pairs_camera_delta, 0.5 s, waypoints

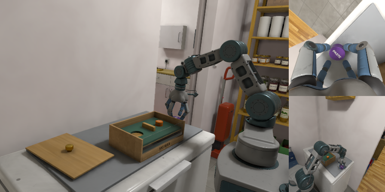R 183 112 1244, -9 94 33, -67 18 -72, 63, tips 0 -41 157, 41 0 158, 0 41 158, -41 0 157. Base. Camera 465, 6 -97 -25

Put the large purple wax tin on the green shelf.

position x=-1 y=+13 z=+4 rotation rx=+0.1 ry=+0.0 rz=+0.0 grip=-27 thumb thumb_x=+0 thumb_y=+4 thumb_z=+0 index index_x=-7 index_y=+0 index_z=-1 middle middle_x=+0 middle_y=-6 middle_z=-1 ring ring_x=+5 ring_y=+0 ring_z=+0 | base forward=+0 left=+0 turn_left=+0.0
